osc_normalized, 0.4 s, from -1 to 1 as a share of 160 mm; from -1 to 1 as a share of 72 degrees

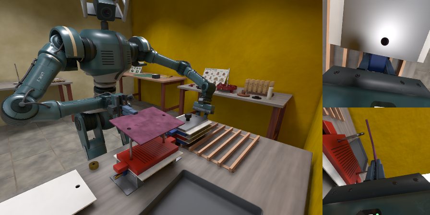R 403 -151 196, 100 -9 -3, 3 -2 100, 3. L 485 258 39, -3 -26 -96, -99 11 0, 32. Base. Camera 828 -519 406, -59 74 -31, 78 63 2

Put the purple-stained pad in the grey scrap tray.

[0.259, -0.269, 0.204, 0.006, 0.138, 0.012, 1.00, 0.000, 0.000, 0.000, 0.000, 0.000, 0.000, 0.99, 0.000, 0.000, 0.000]
